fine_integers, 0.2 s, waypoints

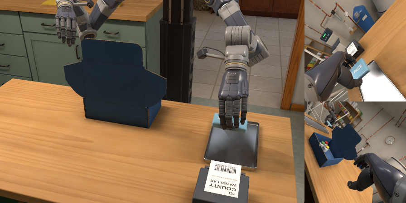R 429 -288 203, 45 12 -88, 71 55 44, 58, tips 15 11 124, 21 83 125, 4 84 125, -12 84 122, -27 86 109. L 675 333 121, 10 15 -98, -99 7 -9, 50, tips 15 -14 124, 21 -80 125, 4 -80 125, -12 -75 122, -27 -76 109. Base. Camera 1502 367 644, -83 -26 -50, -29 96 -1
42949,-28796,20335,12663,24403,4616,5800,1508,1057,12421,2101,8339,12548,400,8375,12488,-1242,8386,12169,-2727,8597,10891,67499,33335,12085,-20262,21660,549,5034,1524,-1447,12417,2069,-8008,12526,372,-7953,12526,-1205,-7512,12175,-2742,-7606,10924,0,0,0

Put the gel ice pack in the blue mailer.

42952,-28796,20330,12664,24401,4629,5793,1523,1029,12422,2098,8368,12557,404,8382,12484,-1246,8366,12168,-2730,8601,10888,64896,30060,13914,-20456,21490,584,3583,1524,-3247,12217,2069,-6908,12426,390,-7476,12493,-1186,-7381,12162,-2733,-7654,10928,3,-3,-1
